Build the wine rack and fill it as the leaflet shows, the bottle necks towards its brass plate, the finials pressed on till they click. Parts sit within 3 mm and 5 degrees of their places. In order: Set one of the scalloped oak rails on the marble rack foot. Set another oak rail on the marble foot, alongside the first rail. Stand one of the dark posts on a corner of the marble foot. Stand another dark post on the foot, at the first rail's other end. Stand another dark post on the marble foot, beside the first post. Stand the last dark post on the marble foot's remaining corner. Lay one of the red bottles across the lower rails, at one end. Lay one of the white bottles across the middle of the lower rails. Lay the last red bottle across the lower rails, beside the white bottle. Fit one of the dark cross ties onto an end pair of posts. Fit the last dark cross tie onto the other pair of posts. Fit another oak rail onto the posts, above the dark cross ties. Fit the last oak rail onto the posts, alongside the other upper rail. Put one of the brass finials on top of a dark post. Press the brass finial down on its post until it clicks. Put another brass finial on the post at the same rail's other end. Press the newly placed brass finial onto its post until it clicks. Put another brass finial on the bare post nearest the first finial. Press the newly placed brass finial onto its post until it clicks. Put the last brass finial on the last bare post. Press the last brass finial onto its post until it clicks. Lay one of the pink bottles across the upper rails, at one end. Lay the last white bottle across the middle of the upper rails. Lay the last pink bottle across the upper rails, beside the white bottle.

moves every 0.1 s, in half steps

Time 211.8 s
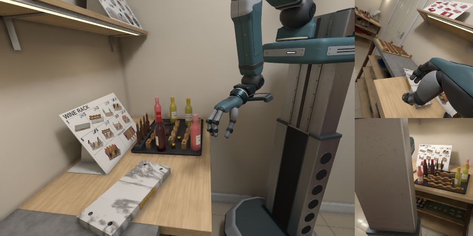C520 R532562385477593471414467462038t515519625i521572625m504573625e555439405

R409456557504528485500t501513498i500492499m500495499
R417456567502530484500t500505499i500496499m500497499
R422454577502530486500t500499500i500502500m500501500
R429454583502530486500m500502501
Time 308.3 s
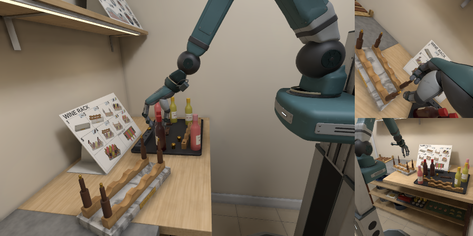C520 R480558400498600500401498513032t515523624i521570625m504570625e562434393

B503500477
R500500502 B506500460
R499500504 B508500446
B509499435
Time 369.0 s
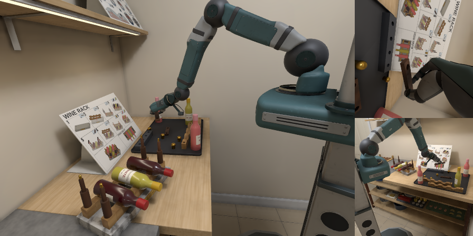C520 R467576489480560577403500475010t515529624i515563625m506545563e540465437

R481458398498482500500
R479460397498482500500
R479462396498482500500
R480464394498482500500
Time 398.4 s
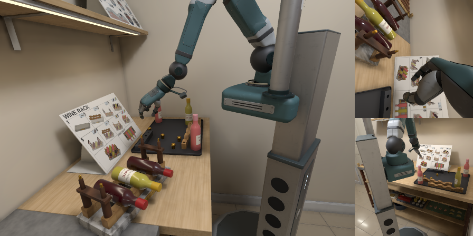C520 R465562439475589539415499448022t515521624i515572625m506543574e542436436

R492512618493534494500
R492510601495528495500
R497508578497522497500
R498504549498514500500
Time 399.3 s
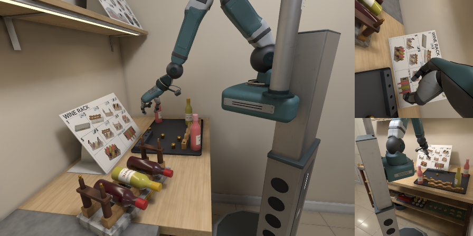C520 R464564458486591539406500466022t515521624i515572625m506543574e540438445

B485500500
B471500500
B459500500
B449500499
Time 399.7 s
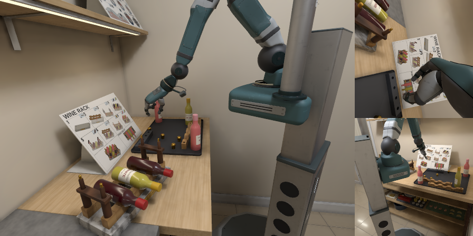C520 R472565450486591539406500466022t515521624i515572625m506543574e547438437

B442500499
B437500499
B434500499
B435500499
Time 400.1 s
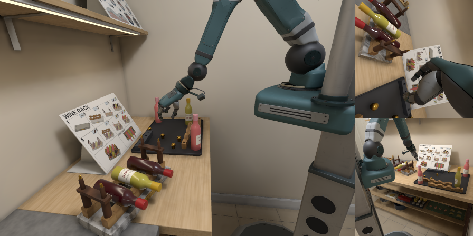C520 R489564432486591539406500466022t515521624i515572625m506543574e565438418

B440500499
B447500499
B456500499
B467500499
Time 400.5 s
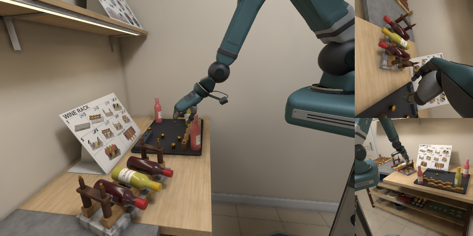C520 R505564415486591539406500466022t515521624i515572625m506543574e580438401

B480500500
hold
hold
hold
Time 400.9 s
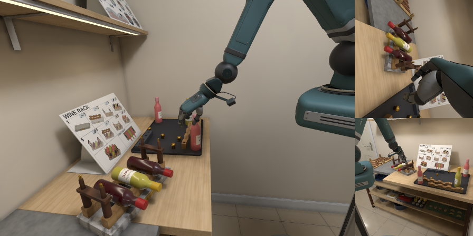C520 R508565411486591539406500466022t515521624i515572625m506543574e584438397

hold
hold
hold
hold
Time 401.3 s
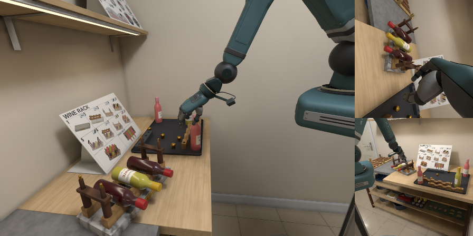C520 R508564411486591539406500466022t515521624i515572625m506543574e584438398

Ri500501500
Rt500495501i500507501m500501506
Rt500484502i501518502m499504525
Rt500474500i502526500m497528545
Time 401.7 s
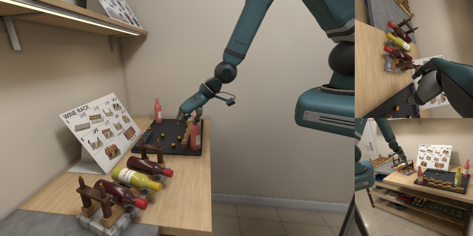C520 R508565411486591539406500466038t514511626i516585627m506544591e584438398

Rt501473497i506525497m498552542
Rt501481497m498552524
Rm501533507
Rm501518500
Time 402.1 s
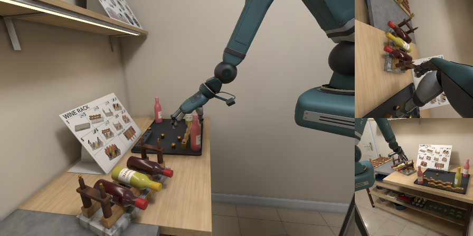C520 R508565411486591539406500466096t515488623i521605624m504599626e584438398

hold
hold
R502492532500506500500t500508502i500488502m500491500
R502486563500514500500t500512501i500483501m500488500
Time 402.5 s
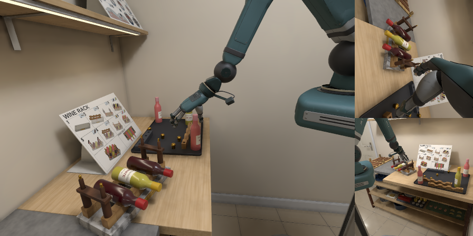C520 R508564416487591539405500469093t515492624i521599625m504601625e584438398

R504480590500520500500t500515501i500485501m500488500
R504478604500522500500t500511500i500488500m500488500
R506482613500524500500t500511500i500487500m500488500
R505490617500524500500t500512500i500488500m500488500
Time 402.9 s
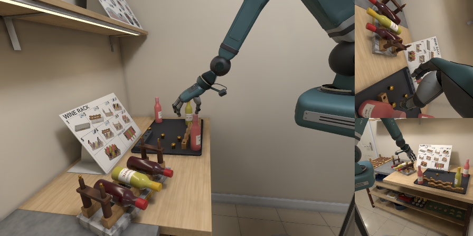C520 R510560437494591540401500485060t515507625i521580625m504585625e587437405

R507502617500524500500t500511500i500489500m500488500
R505514617500522500500t500510500i500495500m500489500
R506530613502520500500t500509500i500496500m500495500
R506542611502518500500t500503500m500496500
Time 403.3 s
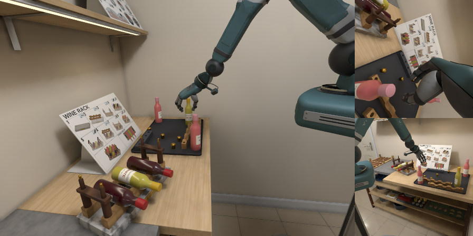C520 R511564460500591541400500501039t515519625i521572625m504574625e585442415

R506554605500518500500t500503500
R508562599500516500500i500497500
R507566595502516500500t500501500i500499500
R505570592502514500500t500501500i500501500
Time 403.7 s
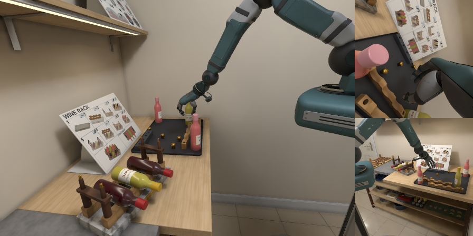C520 R512577480505591540401500513035t515521625i521570625m504572625e579453428

R506576582500512500500
R505580567500510500500i500501500
R504572542
R502556517502502500500
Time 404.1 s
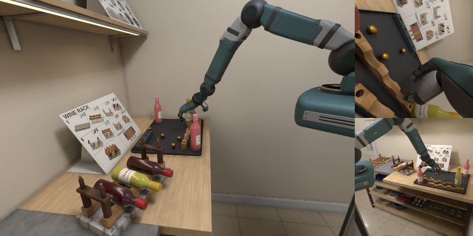C520 R513592492509591540402501519036t515521625i521572625m504572625e575467438

R501532504
hold
hold
hold
hold
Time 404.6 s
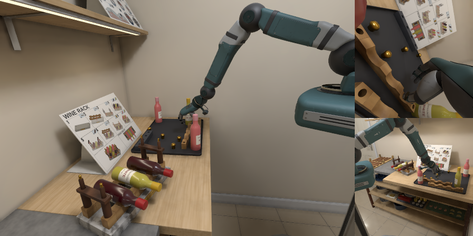C520 R513594492508591540402500519036t515521625i521572625m504572625e574470439

R500522498
R500544498
R500558500
R500558500
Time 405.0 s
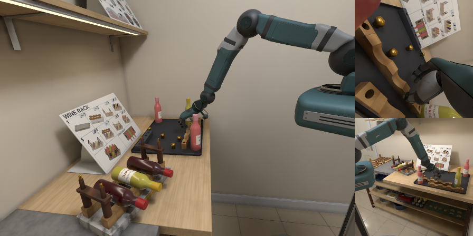C520 R513602492508591540402501519036t515521625i521572625m504572625e572476441

R500550500
R500536500
R500518500
hold
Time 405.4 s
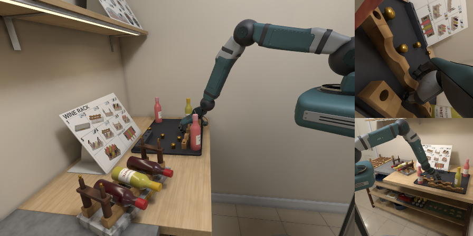C520 R513610492508591540402500519036t515521625i521572625m504572625e570483442

hold
hold
hold
Rt500512500i500489500m500489500
Rt500510498i500494499m500497499
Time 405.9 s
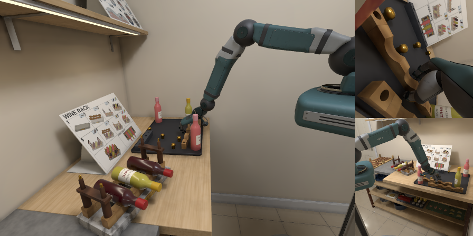C520 R513610492508591540402500519025t515527625i521567626m504567626e570483442

Rt500504500i500496500m500496500
Rt500502499i500497499m500499499
Rt501517495i499486496m500493498
Rt503532487i499478492m500488496
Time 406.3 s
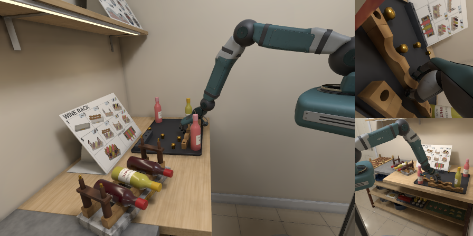C520 R513610492508591540402500519019t515530624i521564625m504565624e570483442

Rt504538482i499474489m500487495
hold
Rm500487495
hold
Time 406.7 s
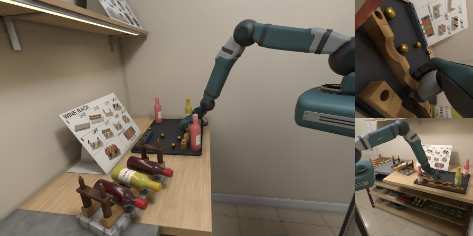C520 R513610492508591540402500519017t515531624i520564625m504564625e570483442

Rt505536483m501488495
Rt504534484i500476490
Rt504532486i500477491m501489496
R500484500t503531487i499479492m500490496
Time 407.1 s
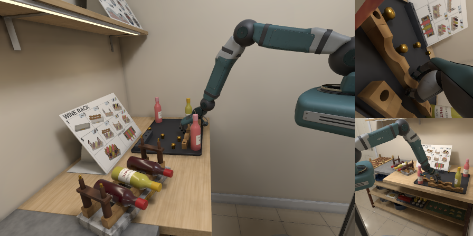C520 R513610492508591540402500519018t515531624i522563625m504564625e570483442

R500458500t503530487i498480492
R497426495t503529488
R493404488498502501500t503528489i500480493
R484400473495502505500m501491497
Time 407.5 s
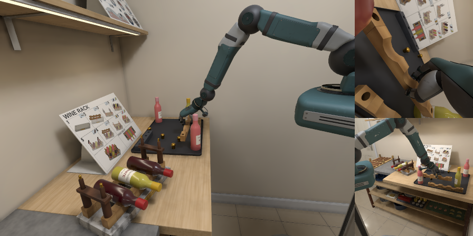C520 R512594490507592539402499520018t515531624i522563625m504564625e573472439

R473410454490502506500t503527489i499481493
R461426434486502507500
R454440422483504508500t503526490i498483493
R450450415483504510500
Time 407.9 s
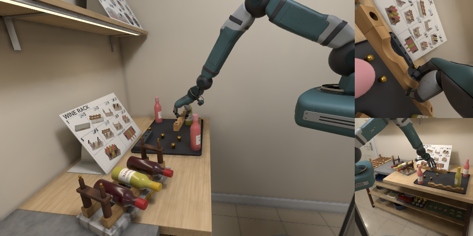C520 R503579476503595530403496522018t515531624i522563625m505564625e575459430

R448454412483504510500
R446456412482504508500
R446456412482504508500
R446456412482504508500
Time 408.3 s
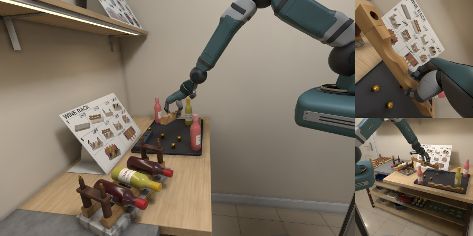C520 R492570458497598518404493525018t515531624i522563625m505564625e574454420

R449456410482504506500
R449456410480504505500t503527489i498482493m500491496
R447454410482504506500
R447456410482506506500
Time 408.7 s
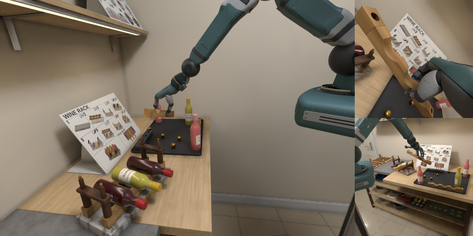C520 R481561439494600505405493529018t515531624i520563625m504564625e573450412

R449456410480506505500t503529488i500481492m500491496
R449456410481506503500i500480492
R447454410481506503500
R447456410481506503500t504530487m500490496
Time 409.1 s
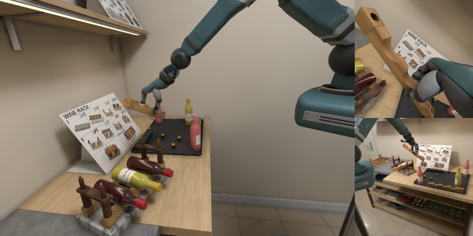C520 R470552421491599492406495535018t515531624i520563625m504564624e572449404

R448456412481506503500
R448456412481506501500
R448456412481506501500
R452470415483506502500
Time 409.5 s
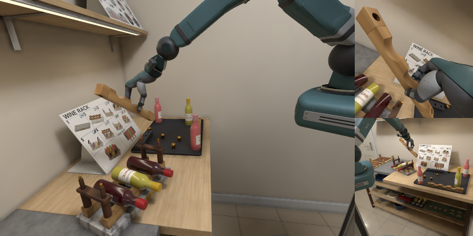C520 R459543403490597479408499540018t515531624i520563625m504564624e570450398

R456496421483508502500
R467524442487506501500
R483542469
R496538491
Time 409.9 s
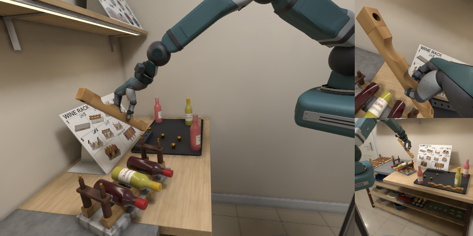C520 R453549393489596473409502542018t515531624i520563625m504564624e565456394

R500518498500500502500
hold
Rt502530487
hold
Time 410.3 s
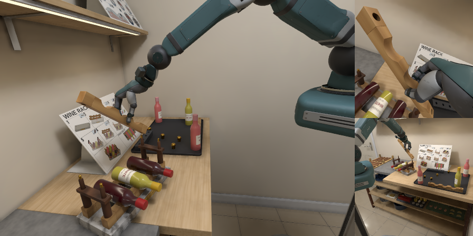C520 R453550392488595473409501542018t515531624i520563625m504564624e564457394

R500504500
R500512502
R500518502500500498500
R500518500
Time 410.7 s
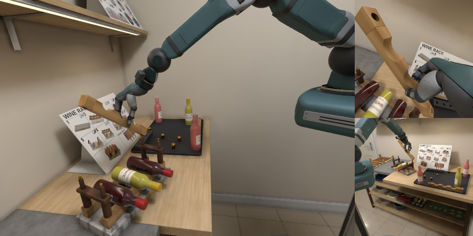C520 R453553393489596473409502542018t515531624i520563625m504564624e563459394

R500518498
R498522493
R495524488500500502500
R494526484498500501500
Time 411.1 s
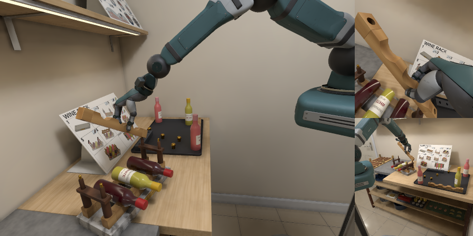C520 R452557391489595472409501542018t515531624i520563625m504564624e561461393

R494528482
R494530482498500501500
R494530484
R495530486498500501500
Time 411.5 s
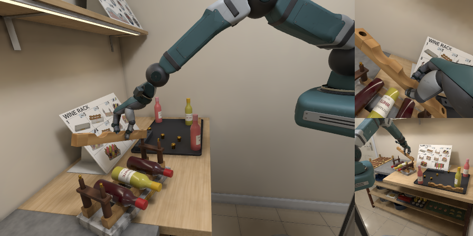C520 R451564388488595471409502542018t515531624i520563625m504563624e559466392

R495530488
R497532489498500501500
R499524489
R500512494
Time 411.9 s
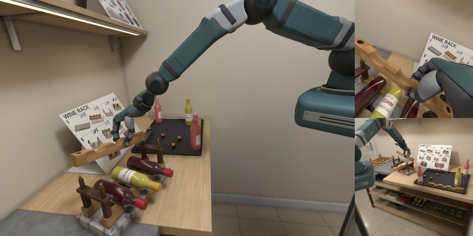C520 R450570386488595470409502542018t515531624i520563625m504563624e556470392

hold
hold
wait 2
R501498496
R501498494
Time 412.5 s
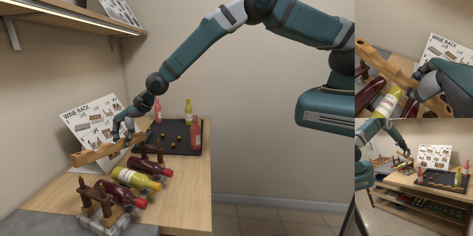C520 R450570386488595470409502542018t515531624i520563625m504563624e556470392

hold
hold
hold
R501504496497502503500
R501508496497502505500
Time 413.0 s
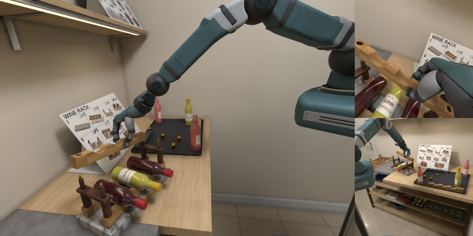C520 R450570386486594470410501543018t514531624i520563625m504564624e556470391

R501510496497502505500
R501510496497502503500
R499506496497502503500
hold
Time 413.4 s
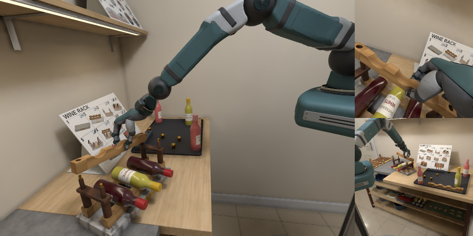C520 R450572386484594469410499544018t514531624i520563625m504564624e556470391

R500500498
hold
hold
hold
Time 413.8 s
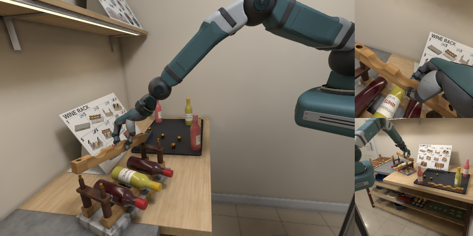C520 R450572386484594469410499544018t514531624i520563625m504564624e556471391

R500502498
R500504500
hold
hold
hold
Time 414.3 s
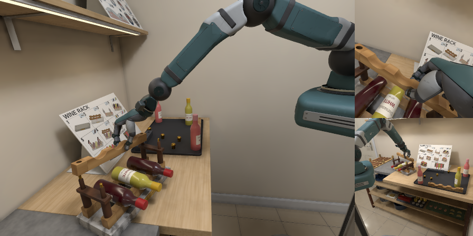C520 R450573386484594469410499544018t514531624i520563625m504564624e556471391

R499506496498502501500m501491497
R499512496
hold
hold
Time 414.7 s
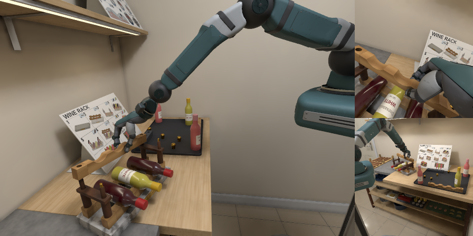C520 R450574386483593468411499545018t514531624i520563625m504564624e555472391

hold
hold
R499512496498502501500
R500522494
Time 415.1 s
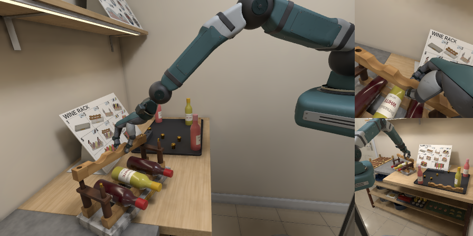C520 R450576386483593467411499545018t514531624i520563625m504564624e555473391

R500528494
R500524498498500500500
R500514498
hold
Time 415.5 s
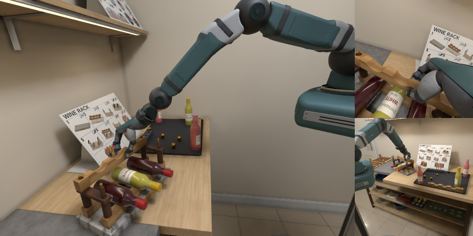C520 R450580385483593467411500546018t514531624i520563625m504564624e554476391

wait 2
R500500498500500500500t502516495i500489497m500495499
Rt499500500i500499500m500499500
Rt500498500i500502500m500502500
Rt500496500i500504500m500504500
Rt501493500i500507500m500507500
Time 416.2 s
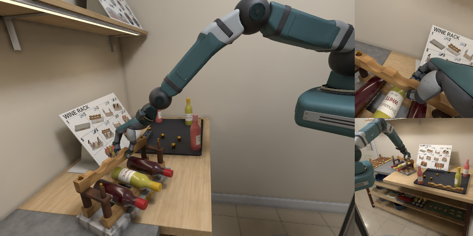C520 R450580385483593467411500546023t514528624i520566625m504566625e554476391

Rt501493500i501507500m500507500
Rt501496500i501503500m500503500
hold
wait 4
R501500502m500500501
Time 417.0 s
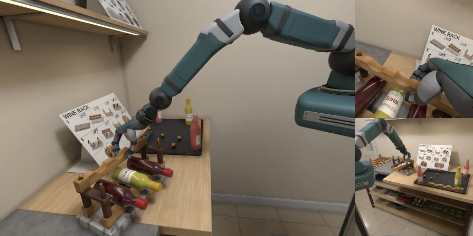C520 R450580385483593467411500546034t515522624i521571625m504571625e554476391

hold
hold
hold
R500472500i500501500
